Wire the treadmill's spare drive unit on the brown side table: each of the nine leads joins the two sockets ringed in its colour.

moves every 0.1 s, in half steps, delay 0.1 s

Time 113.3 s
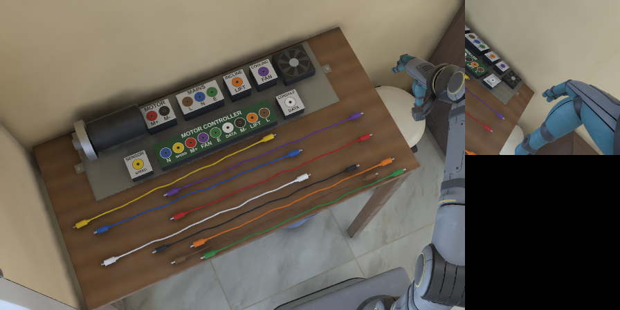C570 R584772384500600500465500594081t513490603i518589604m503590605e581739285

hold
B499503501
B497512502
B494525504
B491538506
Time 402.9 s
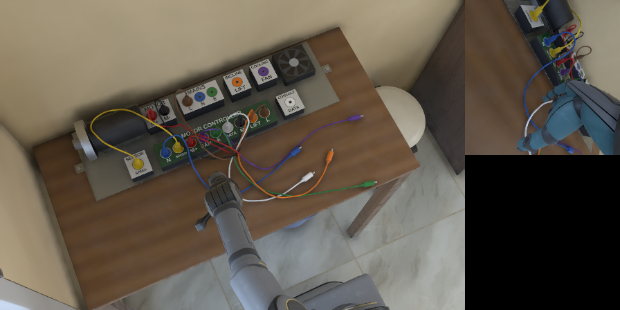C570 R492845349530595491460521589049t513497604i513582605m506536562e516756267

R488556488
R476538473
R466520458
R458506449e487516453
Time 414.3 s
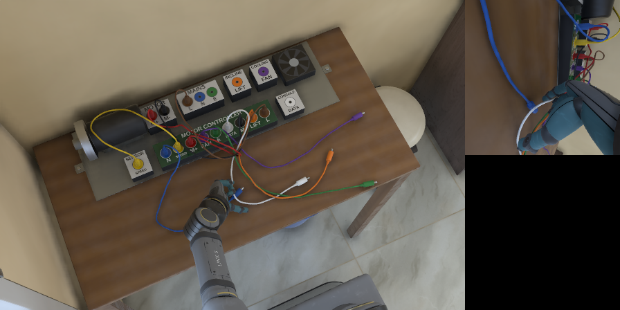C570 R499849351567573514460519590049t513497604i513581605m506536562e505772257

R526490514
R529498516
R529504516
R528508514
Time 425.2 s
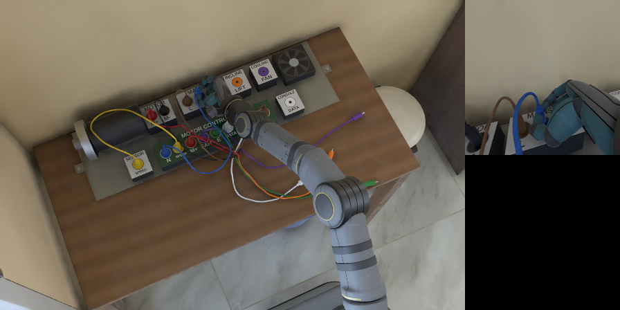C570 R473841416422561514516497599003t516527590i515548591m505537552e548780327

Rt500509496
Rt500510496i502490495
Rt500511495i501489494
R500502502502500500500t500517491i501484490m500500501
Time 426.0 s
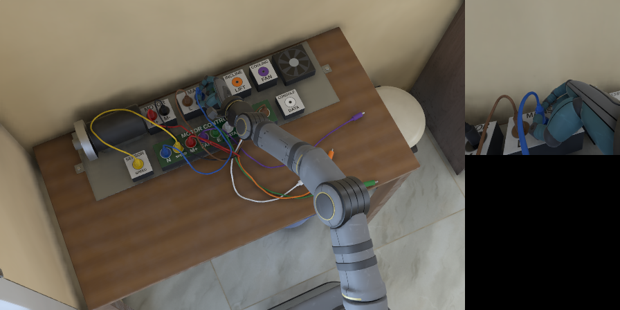C570 R473841416423561517516492598002t517528591i515548592m505537553e549780328

R500512498512500498500
R500516498512500498500
R500518498512500498500
R498520498510500499500
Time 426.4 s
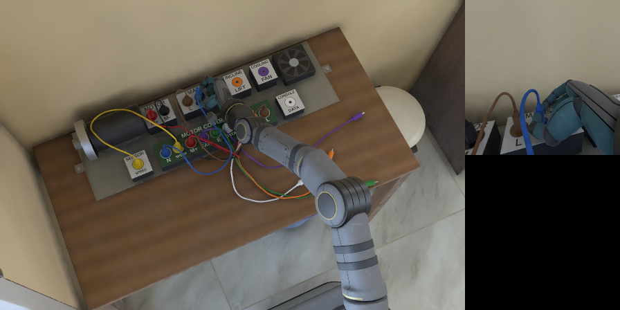C570 R473842416423561522516485598002t518528591i515548591m505537552e550781328

R498520498510500499500
R498518500510500499500
R498518502
hold
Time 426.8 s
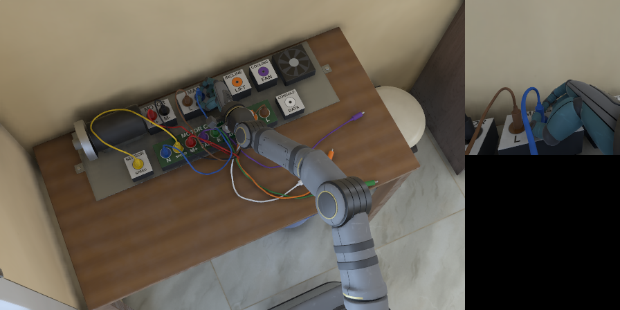C570 R473842417424560524515480597002t519528591i515548591m505537552e550782329

hold
Rt497520487
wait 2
R498508500494502501500t498511494i502490494
R498500498490502501500t501500500i500499500
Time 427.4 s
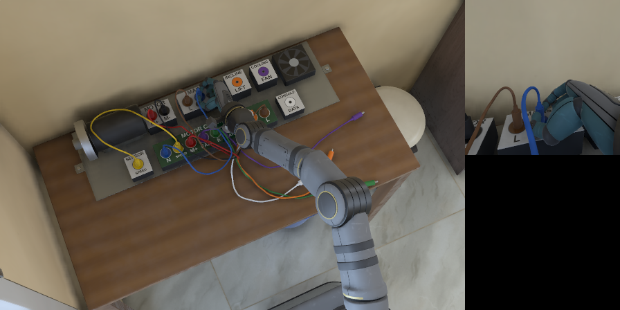C570 R473842417424561524515481597002t519528591i515548591m505537552e550782328

R498498498486500504500t500499500i500501500
R498492498486500504500t500498500i500502500
R506478497t500498500i500502500
R516458496t500497500i500502500
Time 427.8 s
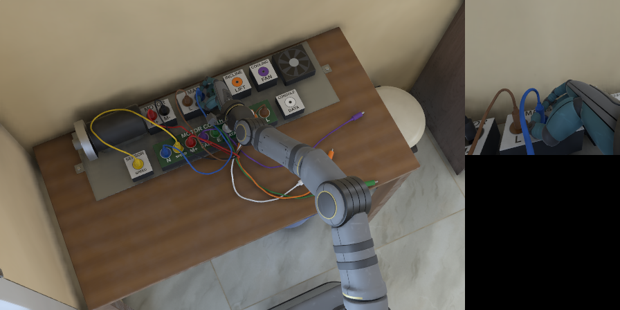C570 R473842416423561519515488598005t520526591i515550591m505537552e550780328

R531434491501502496500t498496500i499506500m500499504
R543418488503504490500t496497500m500499506
R553412478507508477500i499504500m500499506
R562416469509512466500t497500500i500501500m500500505
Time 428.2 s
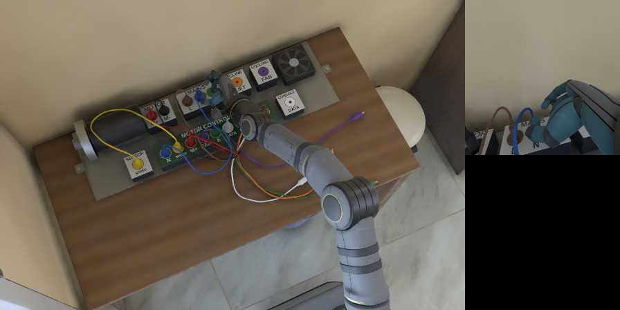C570 R479830414427565522517486598011t516523591i514556592m505536558e551769322

R579434458512516460500m500500504
R594456450512518458500
R605476444510518456500t499500500m500500502
R609488440506518455500
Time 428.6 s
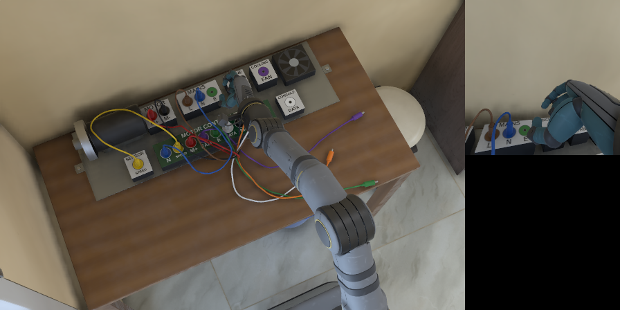C570 R493822407446578532521475595010t515523591i515556592m505536562e544753306

R611494440503516453500
R609496440499514452500
R609498440497512452500
R609498440493508451500
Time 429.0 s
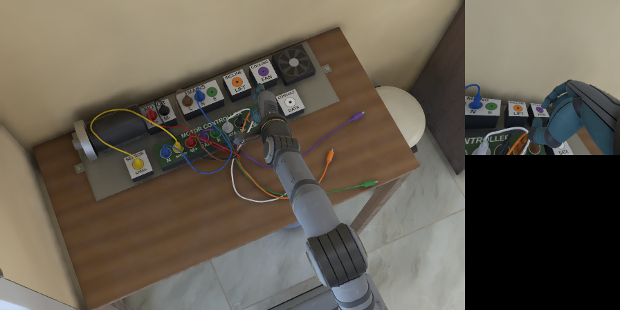C570 R512822397471589536521469593010t514523591i515556592m505536562e538747291

R609498440491506451500
R607498440489502451500
R605496441489500451500
R605496441487496451500
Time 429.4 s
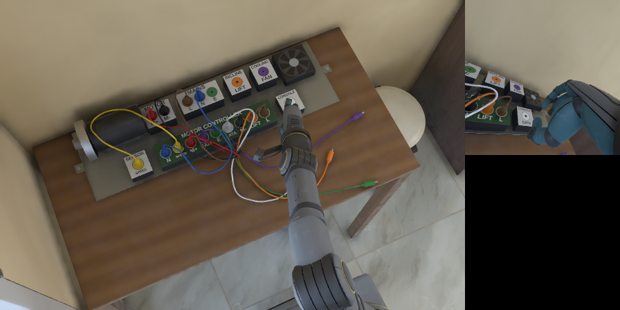C570 R530822387496595532514469594010t514523591i515556592m505536562e532746279

R607498442485494452500
R607498442483492454500
R607498442483490454500
R605500443481486454500
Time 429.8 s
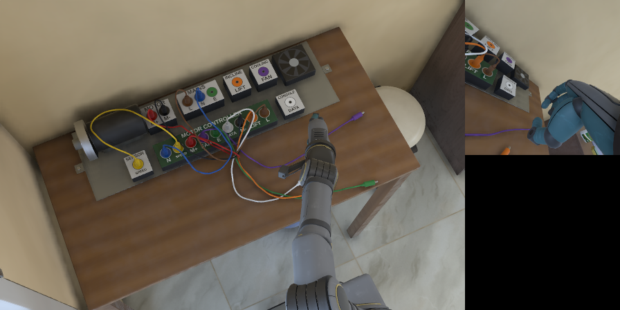C570 R551821376523594524501475597010t514523591i515556592m505536562e531745272

R603510443482484456500
R601522445482484456500
R592544448484482458500
R581564456484482456500
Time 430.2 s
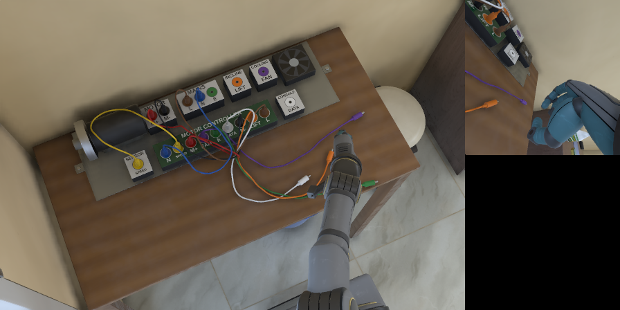C570 R566824367542589519488485598010t514523591i515556592m505536562e535743269

R564578465484480458500e513498547
R549584473486480460500
R535580479490484469500
R526570484493490481500
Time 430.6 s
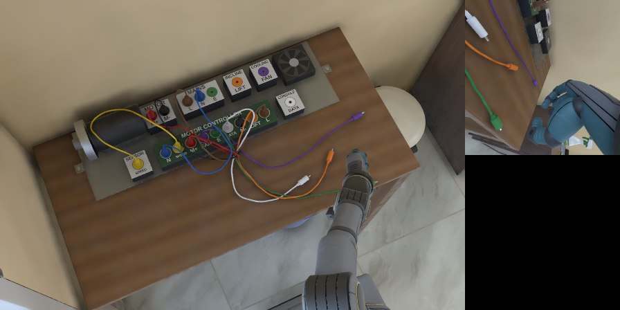C570 R577839362561578518474498597010t514523591i515556592m505536562e536743278

R517548490
hold
hold
hold
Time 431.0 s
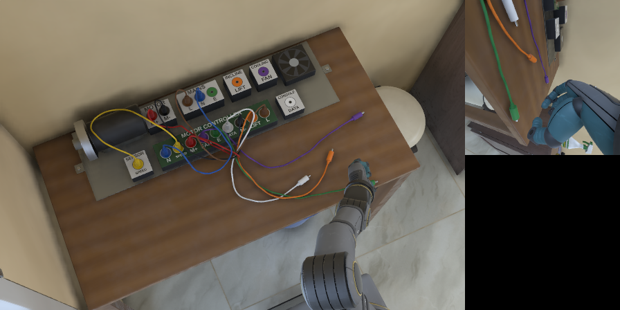C570 R578843360562577518473500596010t514523591i515556592m505536562e536745284

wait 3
R500500502
hold
hold
R507518503500502498500
R511538505500504498500
R513556504500508500500
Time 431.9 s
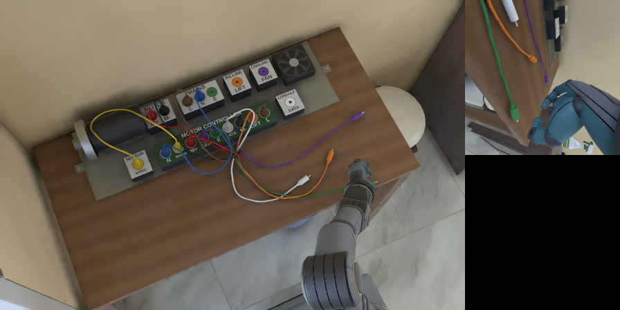C570 R579844361562576517474500596010t514523591i515556592m505536562e535746286

R511560505500508500500
R508554501
R504542501
R502526500
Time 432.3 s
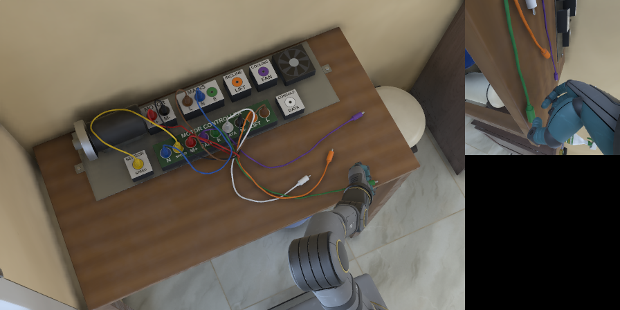C570 R580854361563576515477500597010t514523591i515556592m505536562e531752295

R500512500498500502500
R500504500
hold
R500500502500500500500
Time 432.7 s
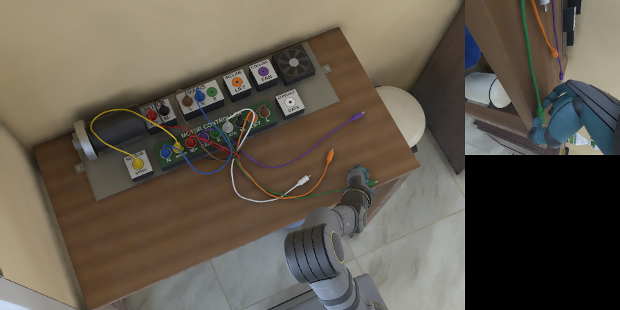C570 R580856361563577514478500597010t514523591i515556592m505536562e531753297

hold
hold
hold
Rt500505500i500495500
hold
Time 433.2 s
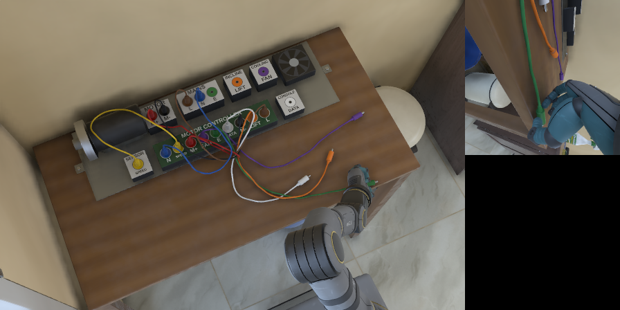C570 R580856361563576514478500597009t514524591i515555592m505536562e531753297

Ri500495500
Ri501495500
Ri501495500
Rt500498499i500498499
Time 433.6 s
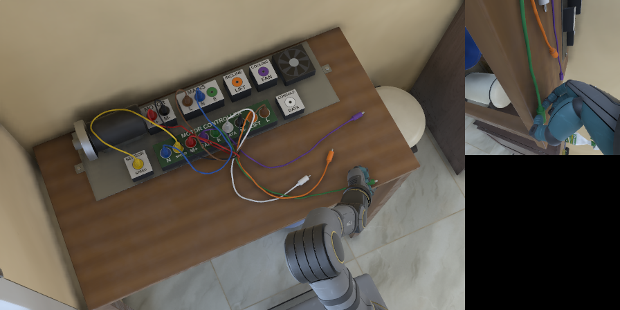C570 R580856361563576515478500597003t514527591i515550592m505536562e531753297

Rt501504497i501495497m500500498
Rt502509494i502491494m500500497
R498492502t501509496i501492496
R495474509t500504498i500496498m500500497
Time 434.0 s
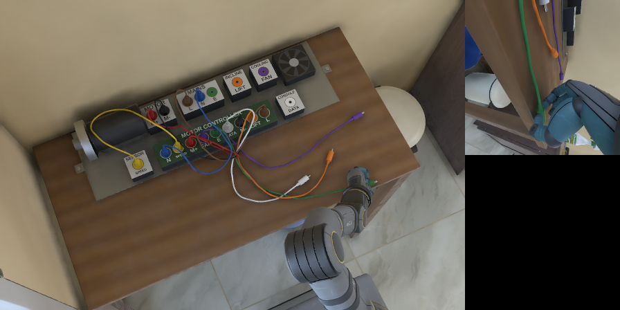C570 R580856361563576514478500597002t515527589i516549591m505536560e531753297

R484454516503504506500t500503499i500497499m500500497
R467436521508508515500i501497498
R442424516516512524500t501505498i501495498m500500497
R419418501521514531500
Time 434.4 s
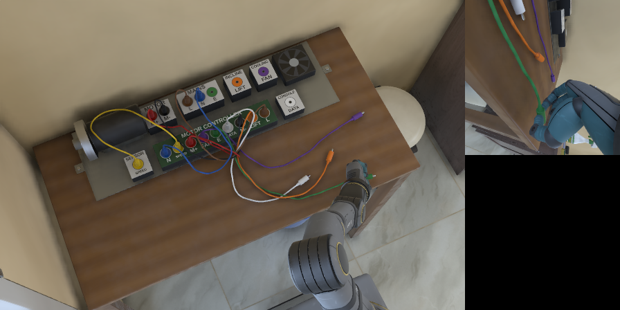C570 R575847364558580515481495598003t514527590i516549591m505536556e532748288

R402416490523516535500
R391420485523516537500t501507498i501494497m500501498
R381424489524516539500t501508497i501492496
R374428492526514541500t501509496
